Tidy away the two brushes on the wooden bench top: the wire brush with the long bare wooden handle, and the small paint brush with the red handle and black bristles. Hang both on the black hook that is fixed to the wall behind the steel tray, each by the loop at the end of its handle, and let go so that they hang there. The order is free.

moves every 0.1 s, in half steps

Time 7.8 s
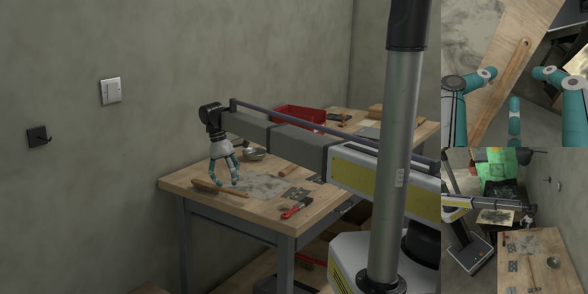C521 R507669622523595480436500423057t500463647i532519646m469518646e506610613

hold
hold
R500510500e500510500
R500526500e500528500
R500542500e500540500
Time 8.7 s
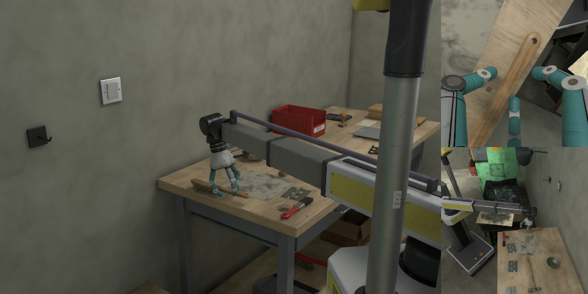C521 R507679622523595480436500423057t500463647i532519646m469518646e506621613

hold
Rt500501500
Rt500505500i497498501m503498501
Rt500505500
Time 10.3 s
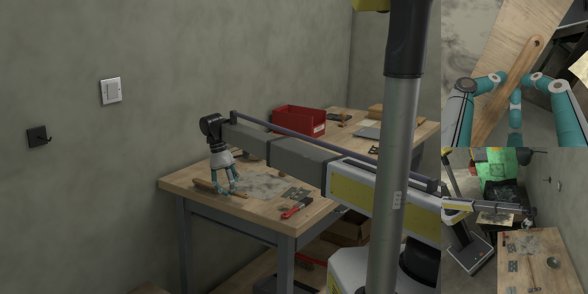C521 R507679622523595480436500423017t500479647i510510644m490509644e506620613

Rt500525486i479484484
Rt500527486i489484491m514484489
Rt500525487i494483493m512484490
Ri494482493m512483489
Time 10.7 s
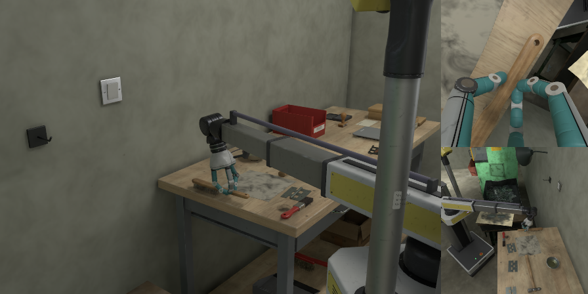C521 R507679622523595480436500423013t500479646i505510641m492509643e506620613

Rm512482488
R500494500t500526486i495481492m511482489
R500484500e500484500
R500470500i496481493m510482489e500470500
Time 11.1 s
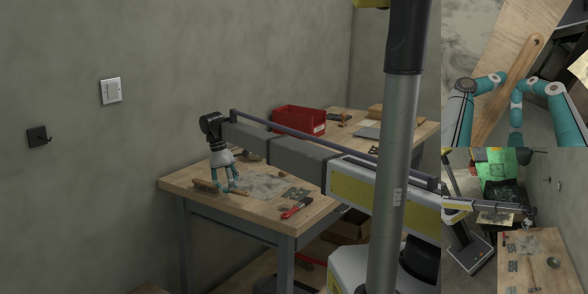C521 R507677622523595480436500423013t500479647i505509642m492508643e506619613

R500456500i497481493m510481489e498460502
R500446500t500527485i498481493e496454502
R502440500i499480494m509481489e495454505
R502440500e497454504
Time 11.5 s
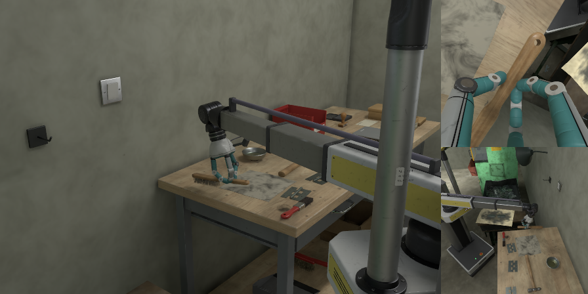C521 R507667622524595479436500423013t500478647i505509642m492508643e505610614

R500440500i501480495m508481490e498454502
R500444500e500454500
R500444500i502480495m507480490e500454500
R500444500e500454500
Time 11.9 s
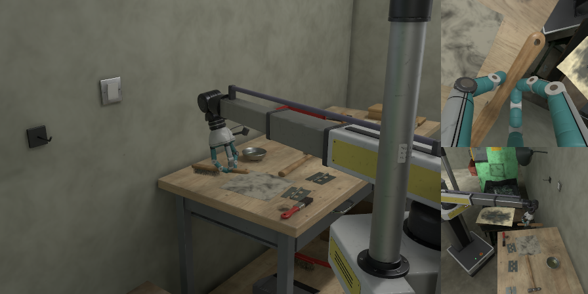C521 R507657622524595479436500423013t500478647i505508642m492508643e505600614

R500442500e498454500
R500442500t500528484i503481496m507479490e500454500
R502444500e500454500
R502452500e503454496
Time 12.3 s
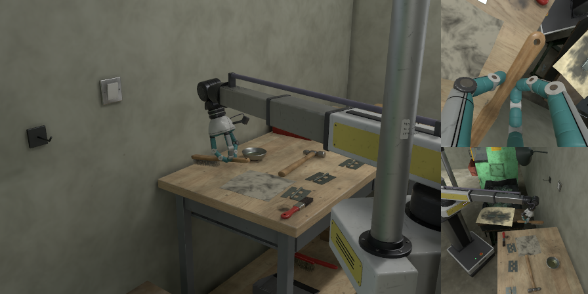C521 R507647622524595479436500423013t500478647i505508642m492507643e505590614

R500466500e505464495
R500484500
hold
Rt499529483i504481497
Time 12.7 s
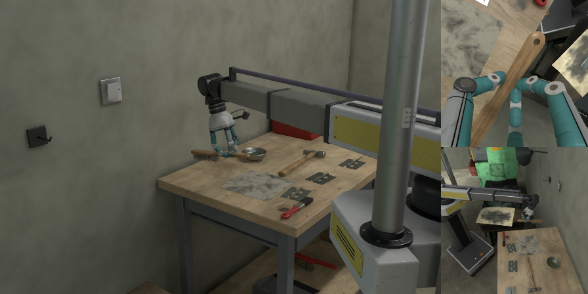C521 R507644622523595480436500423013t500478647i505508642m492507643e506585613

hold
hold
R498500498502516500500
R496500497502532500500
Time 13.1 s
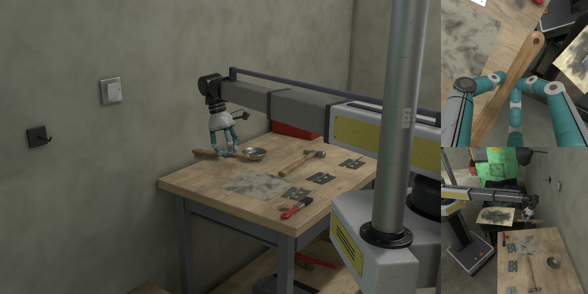C521 R507644622523595479433500426013t500478647i505508642m492507644e506585613

R491498493500544502500
R484500488500552502500
R476500483500556500500
R471500479500556500500
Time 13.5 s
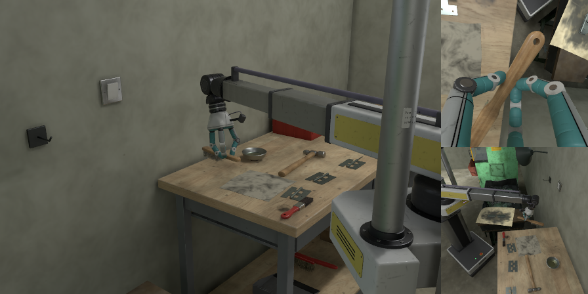C521 R503644619513595472409500459013t500478647i506508642m492507644e508585615

R467500476500556500500
R465500474500558502500
R460500471500558502500
R458500469500556500500
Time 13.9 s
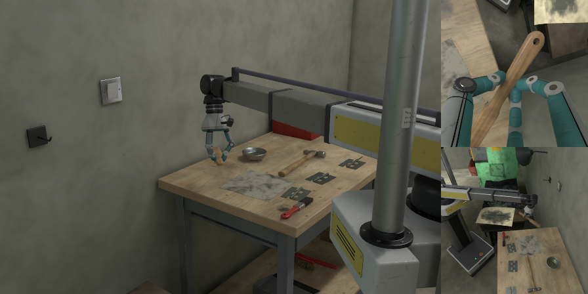C521 R495644613500595469400500499013t500478647i506508642m492507644e508585612

R456500467500556500500
R454498467500558500500
R451496466494556503500
R449492464491556505500
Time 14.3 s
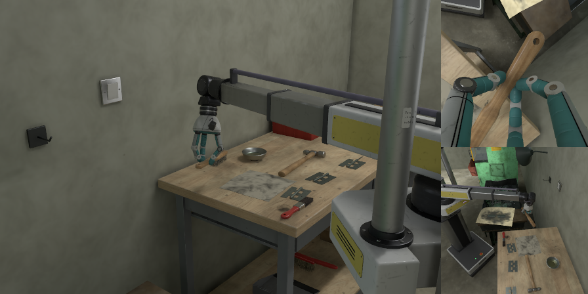C521 R484643606487594469408500539013t500478647i506508642m492507644e506585605

R449488466485554508500
R451482466481552512500
R449478466480550517500
R449474466480550519500
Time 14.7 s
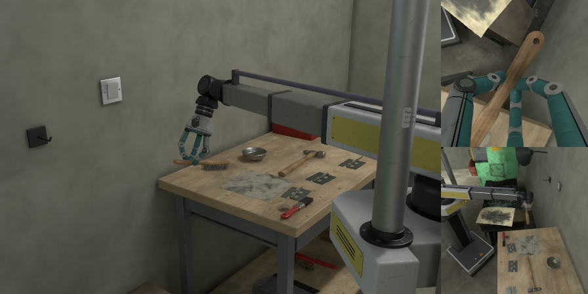C521 R473639599466588466429500570013t500478647i506508642m492507644e507585600

R449472464482550520500
R449468462483550522500
R445466461487550524500
R441466461489550524500
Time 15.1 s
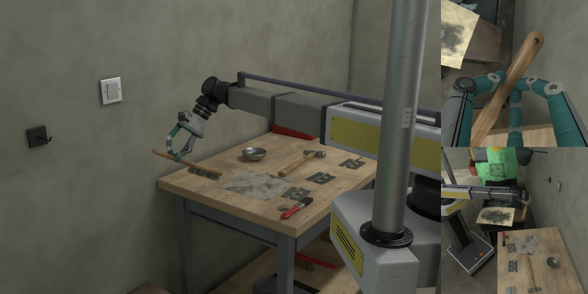C521 R460632591441576474459500591013t500478647i506508642m492507644e510585589

R436468458493550523500
R432472454495552521500
R427480451498554514500
R421484451499556510500
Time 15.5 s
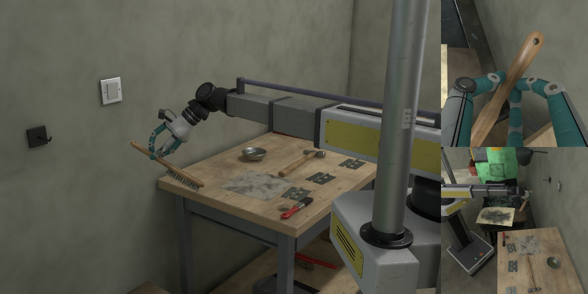C521 R445627582426567497496500600013t500478647i505508642m492507644e508586568

R415486450501556508500
R411486451503556508500
R407482451503554510500
R405478451503552512500
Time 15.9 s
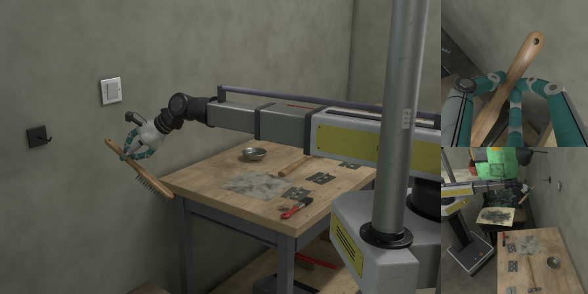C521 R426624573427562527535499594013t500478647i506508642m492507644e493586543

R402474454506548513500
R398472458508544515500
R391470467508536515500
R384468478510528515500
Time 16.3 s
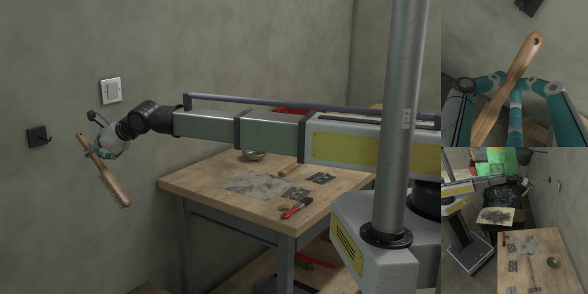C521 R404618565432552551560500580013t500478647i506508642m492507644e471586523

R403474494507520511500
R434484506505510507500
R467492512502504504500
R483496510
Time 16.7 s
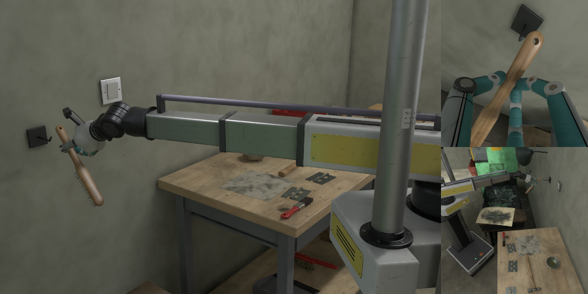C521 R391615566433547558565500576013t500478647i506508642m492507644e455586520

R491498505
hold
hold
hold
R500500500
